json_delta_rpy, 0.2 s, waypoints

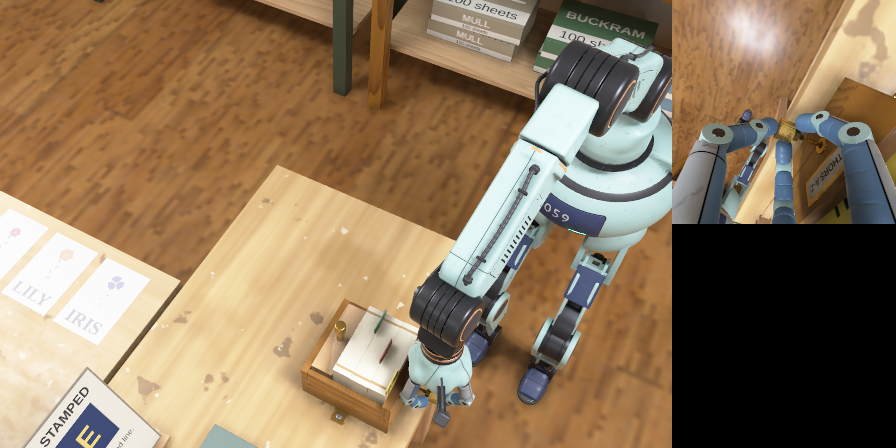R 598 -1 58, 1 6 -100, 3 -100 -6, 21, tips 0 -16 144, 19 11 145, -15 8 145. Base. Camera 1055 137 1143, -47 -34 -81, -58 81 0

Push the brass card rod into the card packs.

{"arm": {"position": {"x": -0.1, "y": -0.1, "z": 0.0}, "rotation": {"roll": -4.7, "pitch": -0.3, "yaw": 0.5}, "grip": 0.25, "thumb": {"thumb_x": 0.0, "thumb_y": -12.0, "thumb_z": 1.0}, "index": {"index_x": 8.0, "index_y": 5.0, "index_z": 1.0}, "middle": {"middle_x": -9.0, "middle_y": 5.0, "middle_z": 1.0}}}
